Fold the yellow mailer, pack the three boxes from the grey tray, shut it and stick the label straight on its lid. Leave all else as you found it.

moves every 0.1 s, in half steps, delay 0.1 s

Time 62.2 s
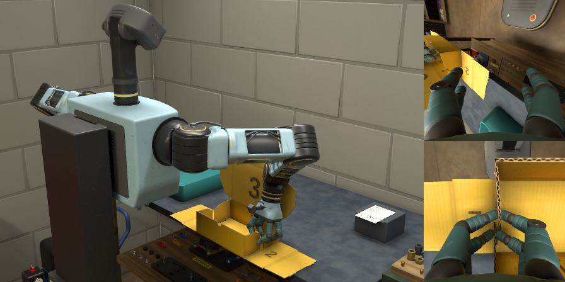C518 R537697614482597485435500576000t519500626i519514627m481507624r481494625e553601559 L444689684553576463438565544111t519564631i519436632m481436632r481563632e364597676

L501500497
R501512497 L497528503496496495500i500499500m500499500
R502514499498502501500 L492568512491494489500
R502516499 L492600516490492485500
L495612519491490482500
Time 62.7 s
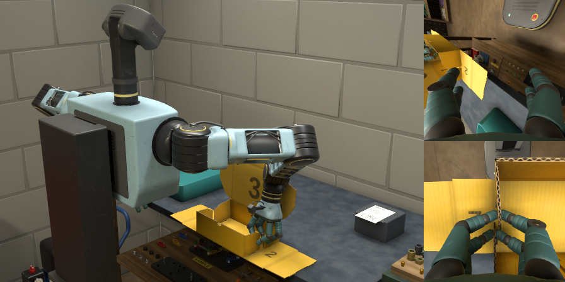C518 R537697614482597485435500576000t519500626i519514627m481507623r481494625e553602559 L443695685556573461440568541111t519566631i519434631m481434631r481566631e368602679

L501612513492490486500
L509610505496490489500
L520600490497492493500
L531584475498492494500e520588479
L541560462e510570477
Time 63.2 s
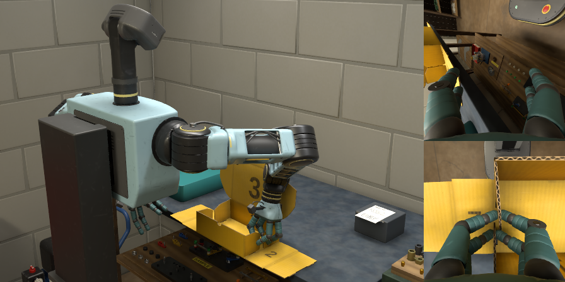C518 R537698614482597484435500576000t519500625i519514627m481507623r481494625e553602559 L446718685565565460445576533111t519566631i519434631m481434631r481566631e378619681

L547536451e502548478
L544516454e500528485
Le499514492
L516500485
hold
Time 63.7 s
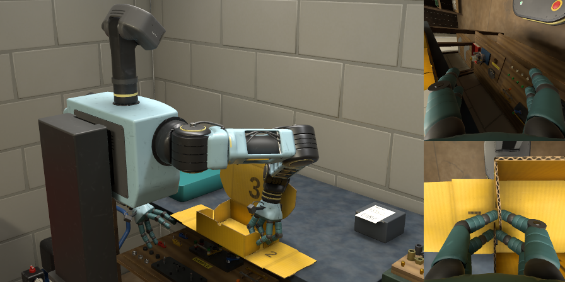C518 R537698614482597484435500576000t519500625i519514627m481507623r481494625e553602560 L453723678566564462444577533111t519566631i519434631m481434631r481566631e378625678

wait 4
L502500499
L504500499
hold
hold
L502500499
hold
hold
L504474499500502500500t500488500i500512500m500512500r500488500
L506448498500504500500e477470503
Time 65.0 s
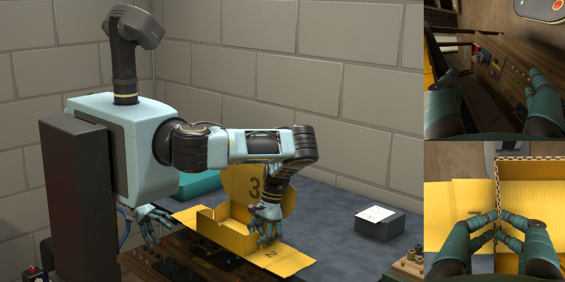C518 R537698614482597484435500576000t519500625i519514627m481507623r481494625e553602560 L453723678566564462444577533111t519566631i519434631m481434631r481566631e378625678

L509420501502512506500t500489500i500511500m500511500r500489500e473452507
L512406502506522510500t500489499i500510499m500510499r500490499
L517396500510530513500t500489498i500511500m500511500r500490500
L523392497513534516500t500488493i500511496m500511495r500489497
L532392489514538518500t500492493i500512489m500511489r500489490
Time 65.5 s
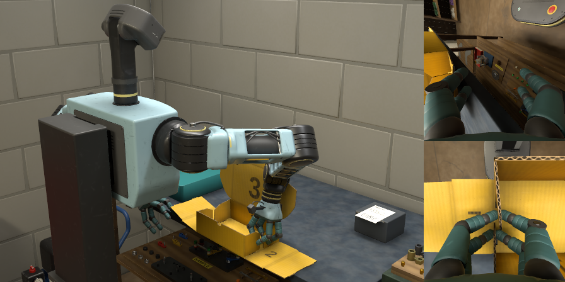C518 R537698614482597484435500576000t519500625i519514627m481507623r481493625e553602560 L455706678558569457445572542077t519545630i519452631m481453631r481549631e374613680

L541392484516540519500t500494491i500506494m500506491r500494494
L556398478521538520500i500505492m500502492r500495491
L573404473523534519500t500497499i500504501m500502501r500496501
L596418470523524519500t500494499i500510499m500507500r500490499
L617432468522512517500t500501499i500500497m500498498r500499497
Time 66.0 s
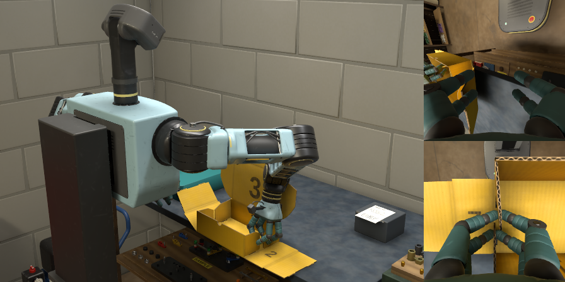C518 R537698615482597484435500576000t519501625i519514627m481507623r481493625e553602560 L465685675536581454450558564058t519537621i519463623m481464622r481538624e378611684

L631448462519502516500m500496497e609544529
L637462455516494513500m500493497e625542525
L623478442518490512500m500494499
L605494429519488514500m500496499
L585514427521492515500
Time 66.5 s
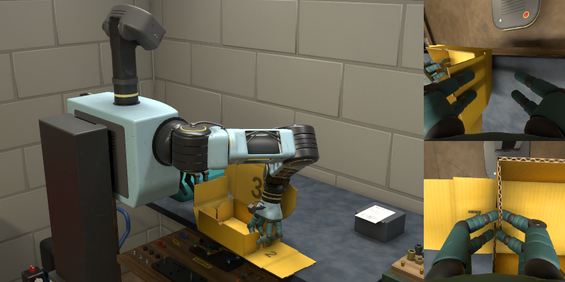C518 R537698615482597484435500576000t519501625i519514627m481507623r481493625e553602560 L491677665526591466443542571059t519538620i519463620m481462619r481538620e401619688

L568534429522494517500
L553550440525498518500i500498501
L541560451528498521500i500496501m500496500
L526556468528500521500m500497501
L514548481527500519500i500496502m500499501
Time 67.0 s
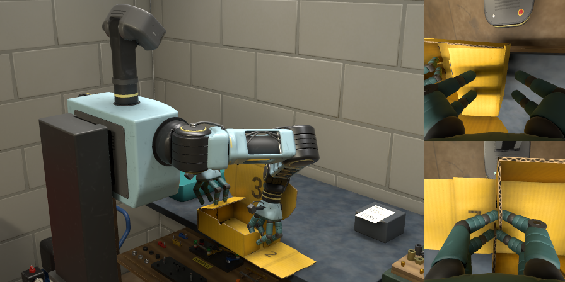C518 R537698615482597485435500576000t519501625i519514627m481507623r481493625e553602560 L501685655515597481438524574058t519538620i519464619m481462619r481538620e421625685

L505532491519500514500i500497502
Li500498501
Lm500500501
hold
hold
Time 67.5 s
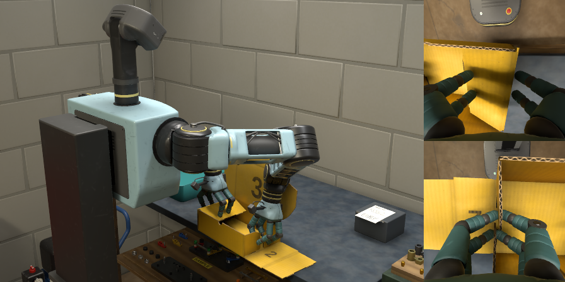C518 R537698615482597485435500576000t519501625i519514627m481507623r481493625e553602559 L502690654508599491436512576062t519538620i519460621m481462620r481538620e426626683

Li500501500
L499504498t500492494i500508494m500508494r500493494
L499510498504500505500i500509494
L500520500509500507500t500492494i500508494m500508494r500493494
L499532503510500509500t499501501i500506495m500506495r500494495
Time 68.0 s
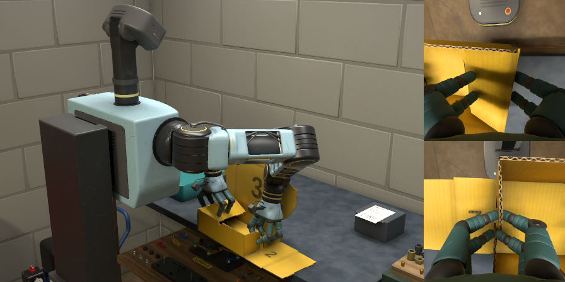C518 R537698615482597485435500576000t519501625i519514627m481507623r481493625e553602559 L502691654506600493436510576047t519531615i519468616m481468615r481531615e427627683

L497542503510500509500t500503502i500505496m500499500r500501500
L495542504510500509500i500504496r500502501
L493534505510500509500i500503497r500502502
L493524505t500497499i500504499m500505498r500495498
L493520505t500495499i500504500m500508497r500493497
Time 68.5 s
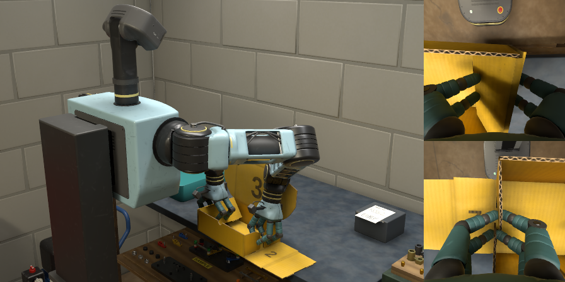C518 R537698614482597485435500576000t519501625i519514627m481507623r481493625e553602559 L501698655501600499436501577043t519534617i519474610m481469615r481530614e430628681

L495516504t500495498m500508496
L496514506t500496498i500503499r500495497
L496512506t500496496m500504497
L496512506t500496496i500502498
L494510507t500496496i500502498m500504497r500497497
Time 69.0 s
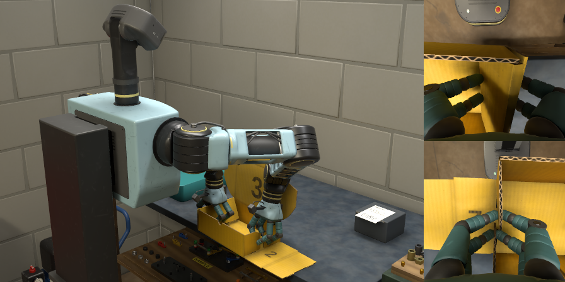C518 R537698614482597485435500576000t519501625i519514627m481507623r481493625e553602559 L500701656500600500436500577032t519526612i519478609m481476611r481523611e430629680

L494510507t500497497i500502498
L494508507t500497497i500503498m500504497r500497497
L494506507i500505498m500505497r500497497
Lt500496497i500507498m500507497r500494498
L495502504m500507497r500494498
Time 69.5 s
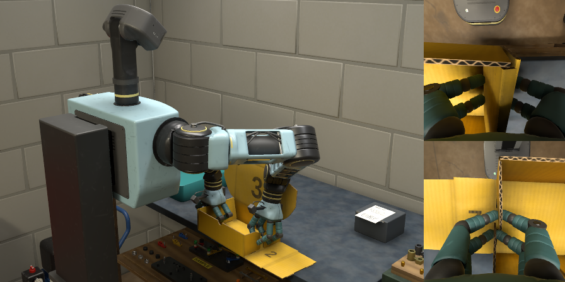C518 R537698614482597485435500576000t519501625i519514627m481507623r481493625e553602559 L499702657500600500436500577024t519522608i519482607m481480608r481519607e429630681

Lt500496498i500506498m500507497
Lt500496499i500506498m500507498r500495499
Lt500496499i500506498m500506498r500495499
Lt500495498i500506497m500507497r500495498
Lt500495498i500507497m500507497r500494498
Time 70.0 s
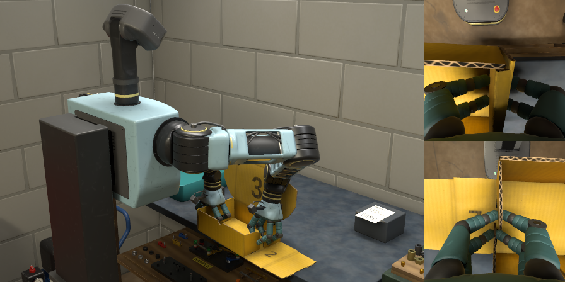C518 R537698614482597485435500576000t519501625i519514627m481507623r481493625e553602559 L499703657500600500436500577010t519516607i519489605m481488606r481512605e428630681

L500500500t500495498i500507497m500507497r500494497
Lt500495498i500507498m500507497r500493497
Lt500496498i500506497r500492496
L500502500t500496498i500507497m500507496
L500504500i500507496m500508495r500491495
L500506500i500508495
Lt500496497m500508494r500491494
Lt500495497i500508494m500509494r500490493
Li500509494m500509493
Lm500510493r500489493
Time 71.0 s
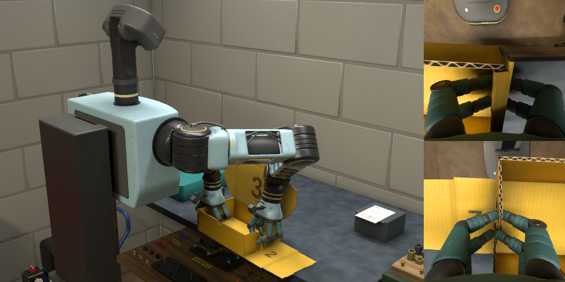C518 R537698614482597485435500576000t519501625i519515627m481507624r481493625e553602560 L499703657500600500436500577003t519512606i519493605m481491605r481510606e428630681

Lt500494497i500510493r500489492
Lm500511492r500488491
Lt500494496i500510492
R499512496t500506497i500491497m500494498r500506498 Li500511492m500511491r500487491
R499508496t500502499i500497499m500498499r500502499
R499504496t500499500i500501500m500501500r500499500 Lt500493495i500512490m500512490r500486489
R499500496t500497500i500503500m500503500r500497500
R499488498501502497500t500493501i500505501m500506501r500494501
R497460499510506487500t500478504i500513502m500517505r500484504
R494428496519508477500t500479505i500512503m500517506r500485505
R491398484522508474500t500484504i500507502m500511505r500489504e516416438
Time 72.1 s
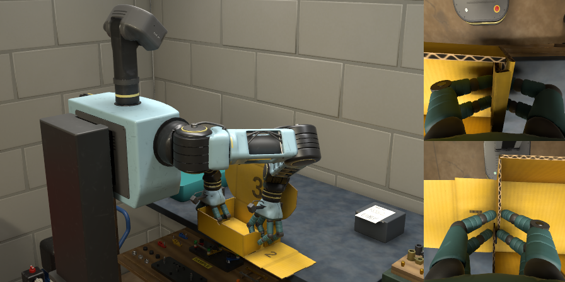C518 R537694614485598487437500577020t519487628i519523629m481517626r481484627e554597556 L499703658500600500436500577003t519512606i519493605m481491605r481510605e428630681

R496388463525508477500t500492502i500500501m500504503e514418412
R510414429529508491500i500498501m500501502r500497502e513454361
R523452396534510504500e503502305 L497504497
R533492372539510517500e478546269 L490504491501496502500
R539516361541512522500 L482504483501492502500
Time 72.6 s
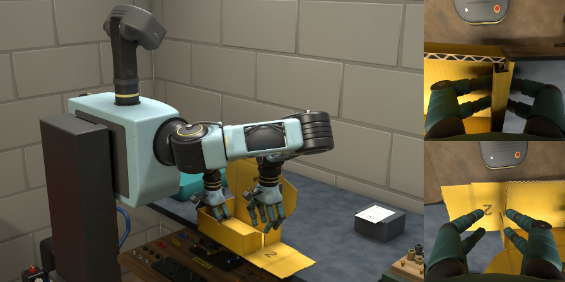C518 R539678603494599508441490580035t519475631i519526631m481525631r481475631e556591526 L499703658500600500436500577003t519512606i519493605m481491605r481510605e428629681

R542530358542512524500 L472504474500488500500
R544534357540512525500 L467506472500488500500
R543538355541512527500 L473510481500494500500
R544538357541512527500 L482516488500500500500
R544540357540512525500 L490522496498504501500
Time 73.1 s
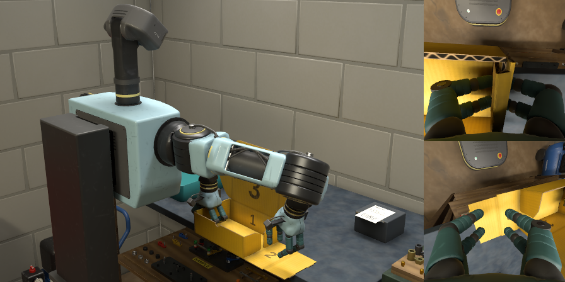C518 R549685572476588540455453576034t519475631i519525631m481525631r481475631e537599488 L495703653500600501431500573003t519512606i519493604m481491605r481510605e426631681

R544536368539512521500e443500450 L493526499498506501500
R530524408528508515500
R517512452 Li500511493m500512492r500487491
L491524499
hold
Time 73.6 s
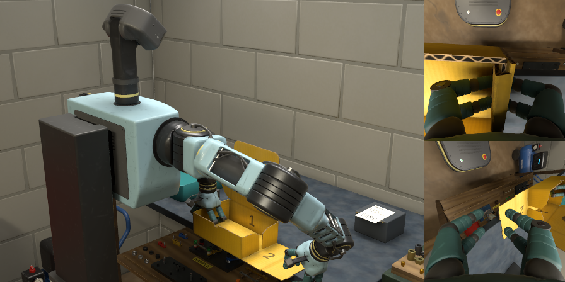C518 R555689555470577557464436568034t519475631i519525631m481525631r481475631e529599482 L495703653500600500433500574002t519512606i519493604m481492604r481510605e426631681

hold
hold
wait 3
R497498503
R495496504
hold
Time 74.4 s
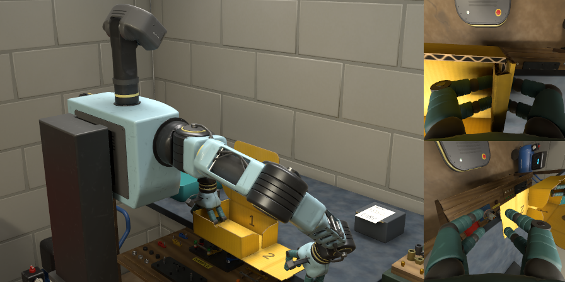C518 R554689555470577557464436568034t519475631i519525631m481525631r481475631e529599482 L495703653500600500433500574002t519512606i519493604m481492604r481510605e426631681

R497498503
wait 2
Rt500499501i500501500m500501500r500499500
Rt500493502i500507502m500507502r500493502
Rt500479503i500521503m500521503r500479503
Rt500471502i500532502m500533502r500468502
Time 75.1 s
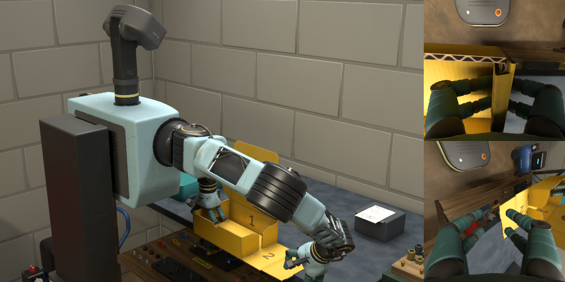C518 R554689555470577557464436568048t519468633i519532633m481531633r481468633e529599482 L495703653500600500433500574002t519512606i519493604m481492604r481510605e426631681

Rt500470499i500533498m500534498r500466498
Rt500478497i500525497m500525497
Rt500487497i500514497r500486497
hold
hold
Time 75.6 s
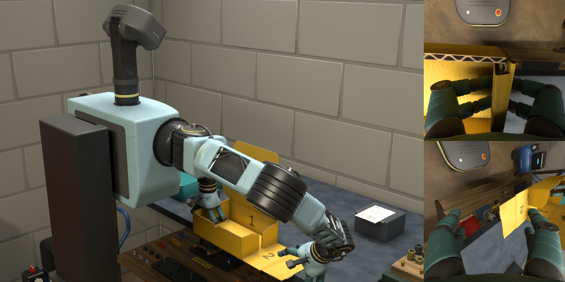C518 R554689555470577557464436568112t519435631i519565632m481566631r481435631e529599482 L495703653500600500433500574002t519512606i519493604m481492604r481510605e426631681

R501538491508498503500
R503576481516494507500
R507588480516494507500
R509574485513496506500e554520560
R507558491508498503500e537528543 Le502502499
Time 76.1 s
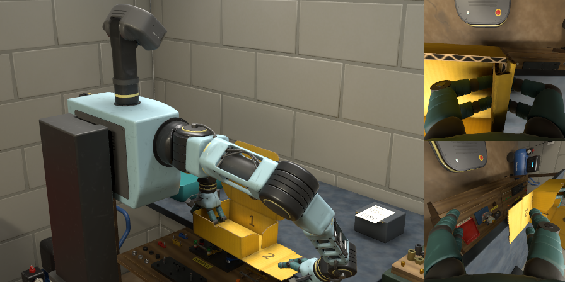C518 R555701553465570562465429561112t519434631i519566631m481566631r481434631e538601490 L495703653500600500433500574002t519512606i519493604m481492604r481510605e426631681

R502552495508498503500e519540531
R497554499506498504500e510552524
R496570506508500503500e502574525
R491584515506502504500e494588528
R482584529505504502500e490588528
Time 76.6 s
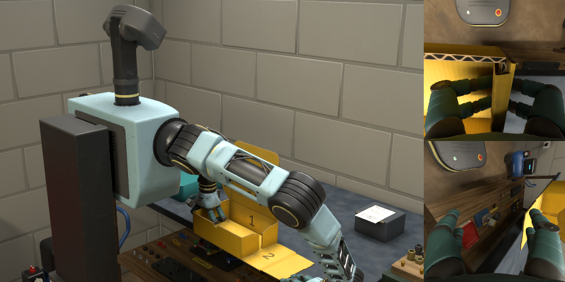C518 R555715554461565565467424556112t519434631i519566631m481566631r481434631e541613496 L495703653500600500433500574002t519512606i519493604m481492604r481510604e426630681

R472570542e485574521
R463544552503504501500e485550510
R460524555e486530502
R469508541500502500500e490516497
R482502525
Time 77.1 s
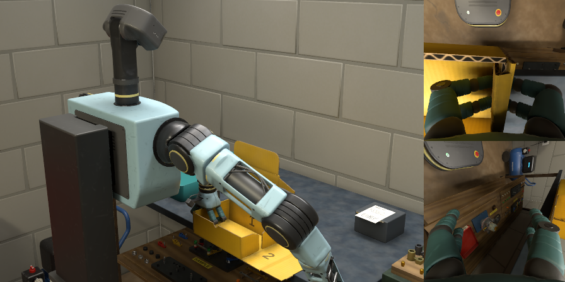C518 R549723562462564567469423556112t519434631i519566631m481566631r481434631e538623499 L495703653500600500433500574002t519512606i519493604m481492604r481510604e426630681

hold
hold
hold
R498496501t500501500i500499500m500499500r500502500
R497474503t500512500i500488500m500488500r500512500
R496448506499498498500t500512500
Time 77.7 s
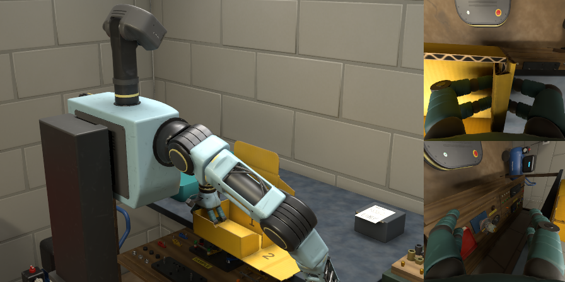C518 R549722563462564567469423556110t519437631i519564632m481564632r481436632e538623498 L495703653500600500433500574002t519512606i519493604m481492604r481510604e426630681

R497422508494492496500t500512500i500489500m500489500r500511500
R497406510489488494500t500511500i500490499m500490499r500510499
R496396517485484491500t500512496i500490499m500490499r500510499
R492392523483484490500t500512491i500490496m500490496r500510496
R485390532482482488500t500507493i500489489m500489489r500511489
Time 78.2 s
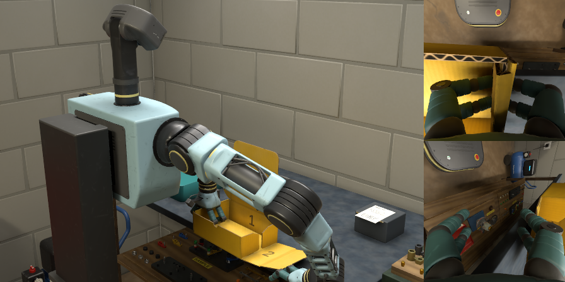C518 R548706565461570560462428558076t519456630i519548631m481547631r481452631e539608492 L495703653500600500433500574002t519512606i519493604m481492604r481510605e426630681

R481390544481478486500t500504492i500494493m500494491r500506493
R479396560479476485500t500501499i500496497m500497497r500504497 L493524499
R481404577478476483500t500504498i500495501m500496501r500506501
R488418598477482481500t500507497i500489499m500491500r500511499
R492432618480490482500t500509496i500486498m500488498r500514498
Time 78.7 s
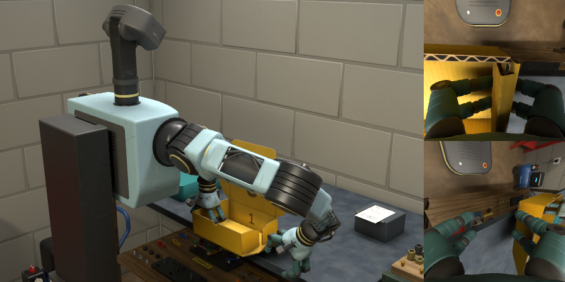C518 R544684577461582542444443561056t519464621i519536625m481535624r481464625e540602492 L495703653500600500433500574002t519512606i519493603m481492604r481510605e426630681

R489448632482500483500
R481462639483508485500t500494500i500506496m500508496r500494496
R467478632483512485500i500510497m500513497r500490497
R453494618482512483500m500515497
R445516598482510481500m500511497 L493524499500502500500
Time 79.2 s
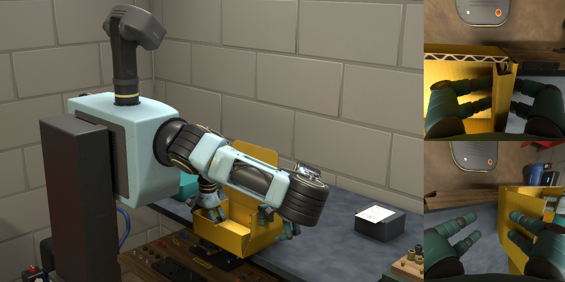C518 R541677600470590532441456568055t519463619i519535621m481535620r481465621e548617510 L495703653500600500433500574002t519512606i519493603m481492604r481510604e426630681

R444534581479506480500
R452550563477502479500t500500501m500507499
R461558548476502477500
R472558533473500476500i500504501m500506500
R483548518476500477500i500505501m500502501
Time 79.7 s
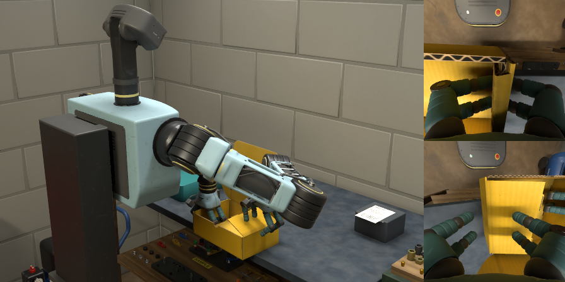C518 R532685614484597519438475575057t519462620i519535619m481538619r481462620e549627530 L495703653500600500433500574002t519512606i519493603m481492604r481510604e426630681

R490532508482500483500m500500501
Ri500503501
R498508501m500499500
hold
hold
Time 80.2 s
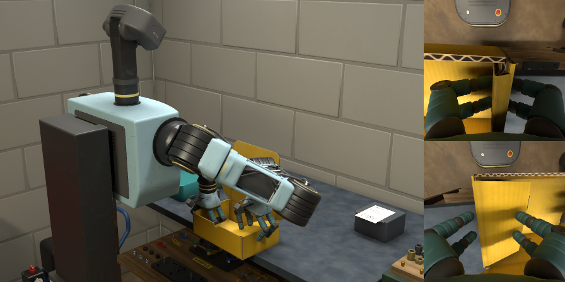C518 R531690615493599510437488576062t519462620i519540621m481538620r481462620e548628535 L495703653500600500433500574002t519512606i519493603m481492604r481510604e426630681

hold
R498510501495500498500t500508494i500491494m500492494r500508494
R500520500491500493500
R501534497488500492500t499507494i500491494m500492494r500507494
R503540497488500492500t499500500i500493495m500494495r500505495
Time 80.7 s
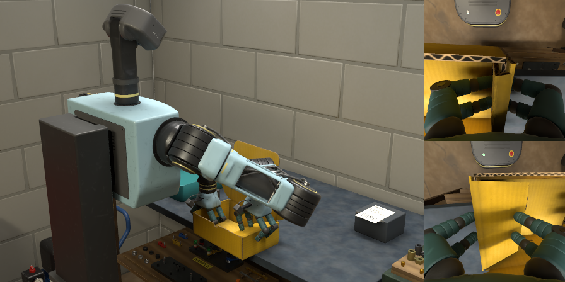C518 R531692615495600507436491577049t519468615i519533616m481532616r481468616e548629537 L495703653500600500433500574002t519512606i519493603m481492604r481510604e426630681

R504540494490500491500t499500500i500499500m500499500r500501500
R504532494490500491500t500503500i500496500m500496500r500505500
R504524494
R502520495t500505498i500495499m500495499r500505499
R503518497t500503498r500503498
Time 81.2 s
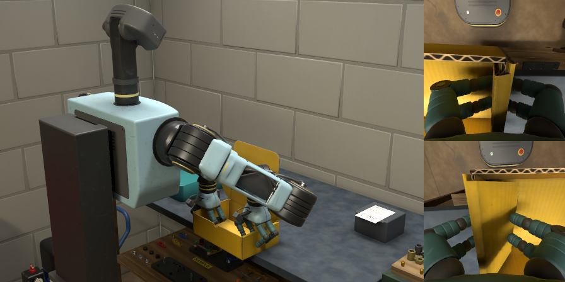C518 R532698614500600501436499577040t519472615i519528614m481527614r481474614e547631540 L495703653500600500433500574002t519512606i519493603m481492604r481510604e426630681

R503516497
R505512496t500502498i500498498m500498498r500502498
R505510496i500498498
R505510496i500498498
R504510494t500501498i500498498m500498498r500501498
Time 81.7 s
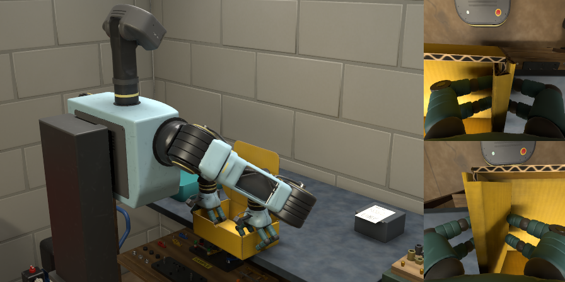C518 R532701613500600500436500577033t519475612i519525612m481524611r481477612e546632539 L495703653500600500433500574002t519512606i519493603m481492604r481510604e426630681

R506508493i500498498r500501498
R506506493t500502497i500497497m500497497r500503497
R504504494t500504497i500495496m500495497r500504496
R505504496t500506497i500492495m500492496r500506496
Rr500506497
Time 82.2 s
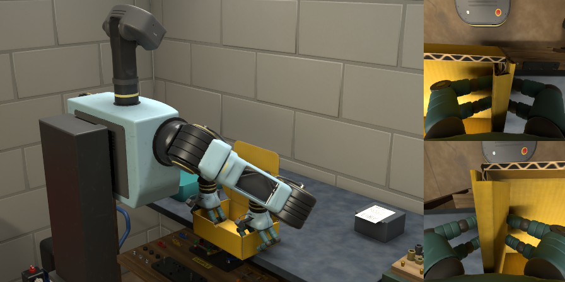C518 R533702612500600500436500577027t519479608i519523609m481523609r481481607e546632538 L495703653500600500433500574002t519512606i519493603m481492604r481510604e426630681

R505502496t500504499i500492496m500491496r500505498
Rt500502499i500492496
Rt500502499i500491495m500491495r500503498
Rr500503498
Rt500502499i500490495m500490495r500504498
